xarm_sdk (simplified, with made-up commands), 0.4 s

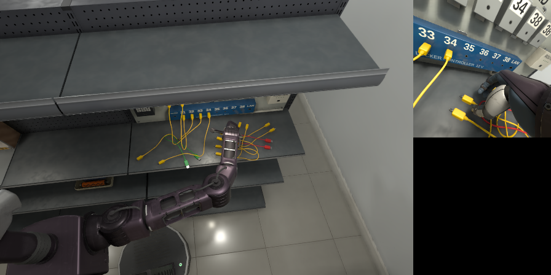R 422 -638 1110, 22 15 -96, 74 -67 6, 25, tips 13 20 104, 18 58 105, 3 58 105, -10 59 102, -23 60 92. Base. Camera -81 -396 2001, 48 -14 -87, -28 -96 -1
arm.set_servo_cartesian([421.5, -637.8, 1109.8, 176.2, -15.0, 48.5])
arm.set_gripper_position(264)
arm.move_thumb(12.5, 20.4, 104.4)
arm.move_index(17.7, 57.7, 105.3)
arm.move_middle(3.4, 58.4, 104.8)
arm.move_ring(-10.4, 58.5, 102.4)
arm.move_little(-23.0, 60.3, 92.2)
base.move(0.0, 0.0, 0.0)

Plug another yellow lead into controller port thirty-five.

arm.set_servo_cartesian([429.0, -644.5, 1103.4, 176.0, -14.7, 47.7])
arm.set_gripper_position(266)
arm.move_thumb(12.5, 20.6, 104.4)
arm.move_index(17.7, 57.6, 105.4)
arm.move_middle(3.4, 58.5, 104.9)
arm.move_ring(-10.1, 58.0, 102.3)
arm.move_little(-23.1, 60.5, 92.2)
base.move(0.0, -0.1, 0.0)
